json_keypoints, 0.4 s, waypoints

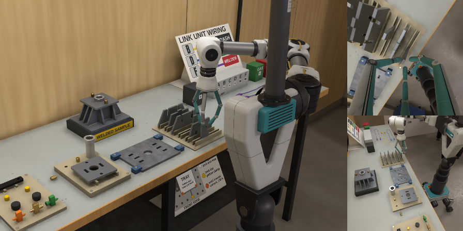R 433 -178 87, 0 0 -100, -100 -9 0, 26, tips 0 -19 200, 17 10 199, -17 10 200. Base. Camera -667 916 868, 69 -58 -44, -64 -77 2
{"arm": {"points": [432.6, -177.7, 206.6, 455.7, -175.5, 86.6, 409.4, -179.8, 86.6], "thumb": [0.0, -19.2, 199.8], "index": [17.4, 9.9, 199.4], "middle": [-17.0, 9.9, 199.7]}, "base": [0.0, 0.0, 0.000]}

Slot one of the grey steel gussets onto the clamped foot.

{"arm": {"points": [433.1, -177.6, 192.6, 447.6, -176.2, 72.6, 418.6, -178.9, 72.6], "thumb": [0.0, -9.0, 199.8], "index": [10.6, 6.5, 199.3], "middle": [-8.5, 4.9, 199.7]}}
